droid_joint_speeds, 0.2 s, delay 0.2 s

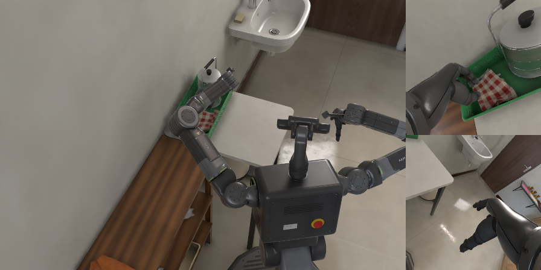R joints 143 76 -98 141 85 -93 74, 386 -276 150, 0 0 -100, 98 -19 0, 96, tips 15 -12 123, 24 106 124, 7 106 126, -10 40 66, -21 39 60. L joints 135 31 -117 86 83 -96 110, 607 254 137, 0 1 -100, -46 -89 -1, 18, tips 15 -30 125, 24 -64 126, 6 -63 126, -10 -41 66, -21 -39 59. Torso joints 146. Base. Camera -883 466 1656, 65 -9 -75, -14 -99 -1

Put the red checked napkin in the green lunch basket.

[0.00, 0.00, 0.00, 0.00, 0.00, 0.00, 0.00, 0.00, 0.000, 0.000, 0.000, 0.000, 0.000, 0.000, 0.000, 0.000, 0.000, 0.000, 0.000, 0.000, 0.000, 0.000, 0.000, -0.12, 0.08, 0.10, -0.10, 0.14, 0.11, -0.08, 0.80, 0.000, 0.000, 0.000, 0.000, 0.000, 0.000, 0.000, -0.007, 0.000, 0.000, 0.000, 0.000, 0.000, 0.000, 0.000, 0.000, 0.000, 0.000, 0.00]
